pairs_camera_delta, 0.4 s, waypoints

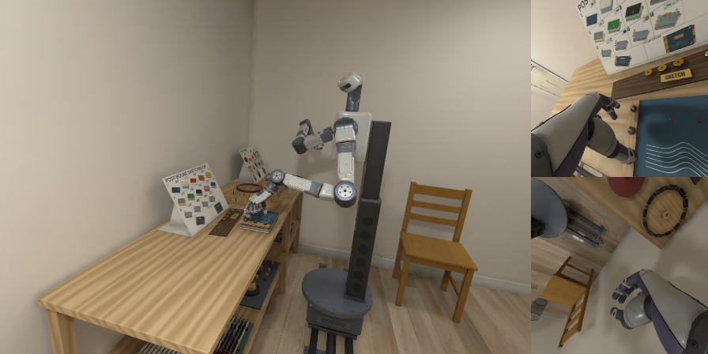R 456 -249 2112, 88 45 -16, -30 78 55, 13, tips 15 33 124, 24 61 125, 7 61 125, -10 40 66, -21 39 59. L -49 191 1303, -6 97 24, 95 -2 30, 76, tips 17 2 125, 21 -101 126, 5 -78 123, -10 -40 66, -22 -39 59. Base. Camera 590, 5 -97 -25

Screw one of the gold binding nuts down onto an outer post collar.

R: position x=+0 y=+0 z=+0 grip=+1 thumb thumb_x=+0 thumb_y=-1 thumb_z=+0 index index_x=+0 index_y=+0 index_z=+0 middle middle_x=+0 middle_y=+0 middle_z=+0 ring ring_x=+0 ring_y=+0 ring_z=+0 little little_x=+0 little_y=+0 little_z=+0 | L: position x=+0 y=+0 z=+0 rotation rx=+0.4 ry=+0.4 rz=+0.1 grip=+20 thumb thumb_x=-2 thumb_y=+10 thumb_z=-2 index index_x=+3 index_y=-5 index_z=-2 middle middle_x=+1 middle_y=-29 middle_z=+2 ring ring_x=+0 ring_y=+0 ring_z=+0 little little_x=+0 little_y=+0 little_z=+0 | base forward=+0 left=+0 turn_left=+0.1
